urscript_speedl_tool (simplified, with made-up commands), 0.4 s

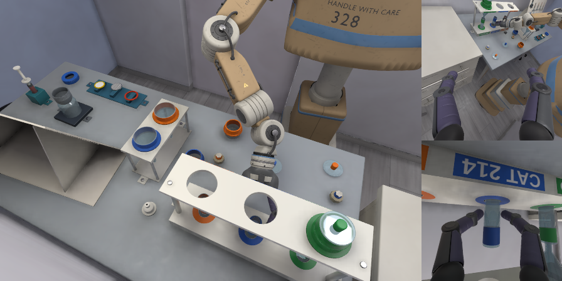R 95 628 198, -17 57 -81, 98 0 -20, 32, tips 0 -23 146, 0 25 147. L 712 330 411, -77 61 -20, -50 -36 79, 126, tips 0 75 146, 0 -74 147. Base. Camera 688, -1 80 59, 100 2 0

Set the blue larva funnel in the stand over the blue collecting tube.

right: speedl(in_tool([0.000, 0.000, 0.000, 0.00, 0.00, 0.00]), a=5)
right: rq_move(79)
right: set_thumb([0.000, -0.061, 0.000])
right: set_index([0.000, 0.056, 0.000])
left: speedl(in_tool([0.000, 0.000, 0.000, 0.00, 0.00, 0.00]), a=5)
left: rq_move(0)
left: set_thumb([0.000, 0.000, 0.000])
left: set_index([0.000, 0.000, 0.000])
set_base([0.000, 0.000, 0.000])
